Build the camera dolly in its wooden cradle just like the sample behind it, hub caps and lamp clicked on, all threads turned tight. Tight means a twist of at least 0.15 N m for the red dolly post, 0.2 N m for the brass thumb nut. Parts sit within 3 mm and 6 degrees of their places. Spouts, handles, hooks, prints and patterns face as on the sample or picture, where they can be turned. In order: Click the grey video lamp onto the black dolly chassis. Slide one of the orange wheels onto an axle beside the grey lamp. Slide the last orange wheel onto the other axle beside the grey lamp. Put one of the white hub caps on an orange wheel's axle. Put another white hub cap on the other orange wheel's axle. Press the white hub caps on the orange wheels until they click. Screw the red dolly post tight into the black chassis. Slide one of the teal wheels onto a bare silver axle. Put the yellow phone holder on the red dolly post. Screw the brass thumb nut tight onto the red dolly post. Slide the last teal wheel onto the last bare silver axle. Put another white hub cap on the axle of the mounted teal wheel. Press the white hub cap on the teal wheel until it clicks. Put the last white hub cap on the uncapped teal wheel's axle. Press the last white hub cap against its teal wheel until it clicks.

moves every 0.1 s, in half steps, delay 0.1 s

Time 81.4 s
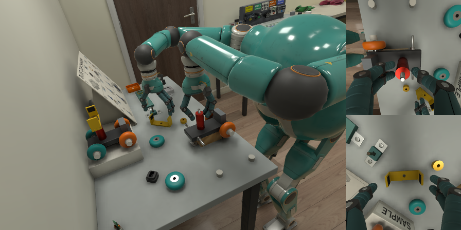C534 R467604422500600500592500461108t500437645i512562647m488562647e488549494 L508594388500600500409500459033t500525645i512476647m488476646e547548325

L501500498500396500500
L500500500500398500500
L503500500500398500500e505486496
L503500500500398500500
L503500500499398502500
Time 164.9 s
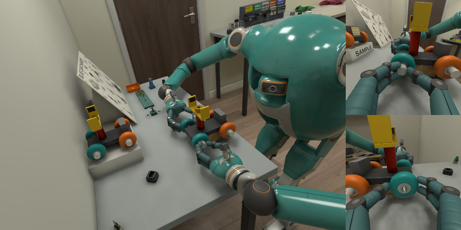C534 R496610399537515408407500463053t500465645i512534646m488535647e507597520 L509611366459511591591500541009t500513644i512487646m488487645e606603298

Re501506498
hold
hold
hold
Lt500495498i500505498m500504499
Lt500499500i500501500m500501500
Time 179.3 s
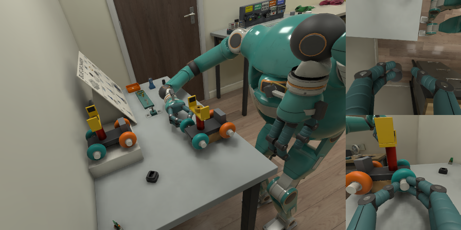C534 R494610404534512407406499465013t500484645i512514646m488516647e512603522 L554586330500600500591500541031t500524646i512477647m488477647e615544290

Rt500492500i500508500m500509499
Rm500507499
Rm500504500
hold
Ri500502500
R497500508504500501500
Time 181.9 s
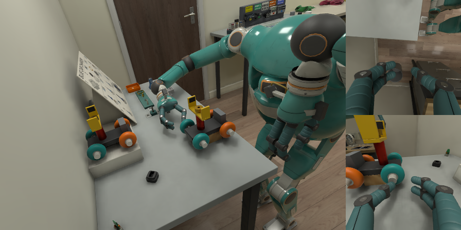C534 R486611405534527410406500465033t500473648i512523646m488523647e506594520 L554586330500600500591500541031t500524646i512477647m488477647e615544290

R505480572t500502498
R512470583t500503498
R524462587t500503498
R531458584e558476562
R532460576e559498551
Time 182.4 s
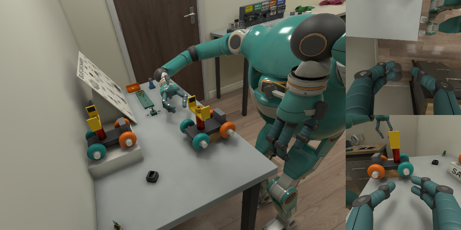C534 R490603426533528410406500466031t500475646i512523646m488523647e515586536 L554586330500600501591500541031t500524646i512477647m488477647e615544290

R528466562e553508539
R521476544e539510525
R512484527e525508514
R505494514e511504506
Re504504501
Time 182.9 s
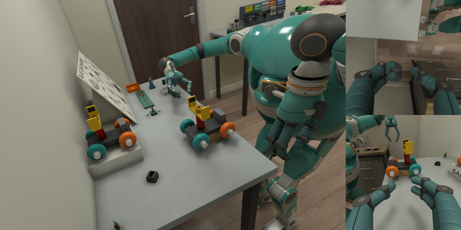C534 R496596439533528410406500466030t500476645i512523646m488523647e528586546 L554586330500600500591500541031t500524646i512477647m488477647e615544290

hold
hold
hold
hold
hold
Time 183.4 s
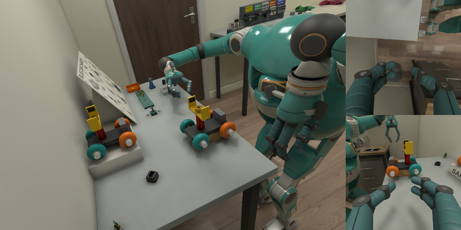C534 R495596439533528410406500466030t500476645i512523646m488523647e528587546 L554586330500600500591500541031t500524646i512477647m488477647e615544290

hold
hold
hold
hold
hold
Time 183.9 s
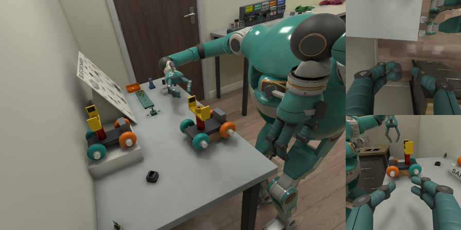C534 R495596439533527410406500466030t500476645i512523646m488523647e528587545 L554586330500600500591500541031t500524646i512477647m488477647e615544290

done
